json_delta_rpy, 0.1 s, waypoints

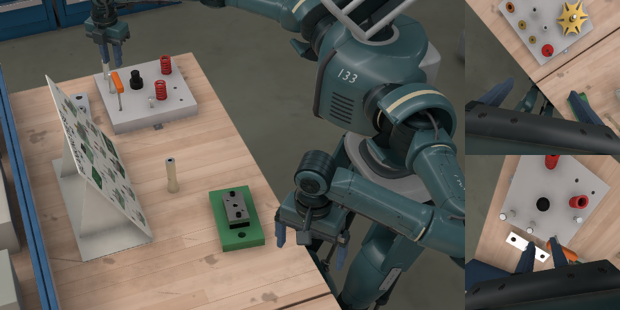R 523 -515 166, -1 1 -100, -68 73 1, 30. L 338 360 244, 0 -2 -100, 66 -75 1, 110. Base. Camera 769 1204 1343, -24 -70 -67, -94 34 -3

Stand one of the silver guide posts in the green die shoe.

{"right": {"position": {"x": 11.1, "y": -32.4, "z": -24.4}, "rotation": {"roll": -0.6, "pitch": -0.2, "yaw": 1.4}}, "left": {"position": {"x": 0.1, "y": 0.2, "z": -0.2}, "rotation": {"roll": 0.0, "pitch": -0.1, "yaw": -0.3}}, "base": {"forward": -0.2, "left": -0.1, "turn_left": 0.0}}
